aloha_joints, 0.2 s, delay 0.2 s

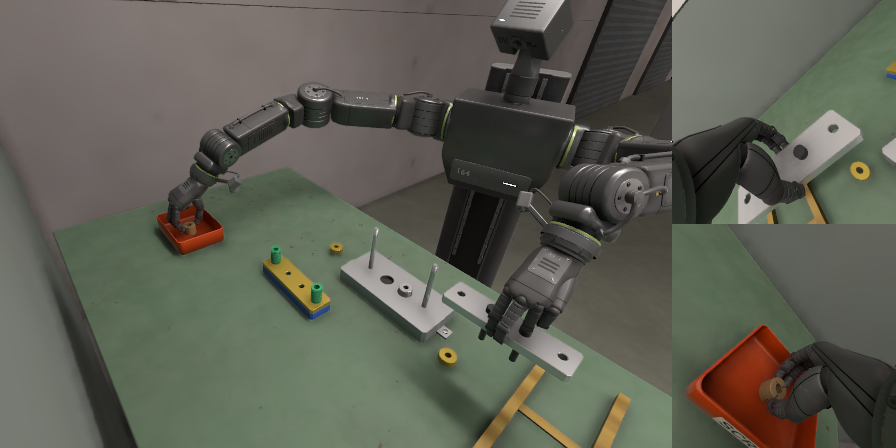R joints 99 62 -116 56 85 -43 17, 609 -580 879, -5 -14 -99, 95 -31 0, 23, tips 12 21 105, 21 58 105, 5 55 106, -8 36 47, -18 35 43. L joints 112 32 -108 81 89 -55 35, 645 119 1010, 0 0 -100, -95 30 0, 43, tips 12 -11 105, 20 -67 106, 6 -67 105, -8 -36 47, -18 -35 42. Torso joints 640. Camera 1062 68 1368, -74 -40 -54, -51 86 7
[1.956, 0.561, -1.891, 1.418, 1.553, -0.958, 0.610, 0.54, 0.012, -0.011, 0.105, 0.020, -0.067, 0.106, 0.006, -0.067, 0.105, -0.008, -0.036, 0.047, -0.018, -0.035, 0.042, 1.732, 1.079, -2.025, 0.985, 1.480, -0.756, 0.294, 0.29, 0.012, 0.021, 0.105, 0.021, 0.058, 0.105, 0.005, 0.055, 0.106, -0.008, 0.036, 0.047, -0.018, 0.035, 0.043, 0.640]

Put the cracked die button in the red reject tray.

[1.961, 0.562, -1.888, 1.419, 1.555, -0.963, 0.609, 0.35, 0.015, -0.046, 0.094, 0.018, -0.048, 0.102, 0.005, -0.050, 0.100, -0.008, -0.036, 0.047, -0.018, -0.035, 0.043, 1.748, 1.083, -2.021, 0.991, 1.477, -0.773, 0.291, 0.52, 0.012, 0.010, 0.105, 0.021, 0.069, 0.105, 0.005, 0.068, 0.105, -0.008, 0.035, 0.050, -0.018, 0.034, 0.046, 0.640]
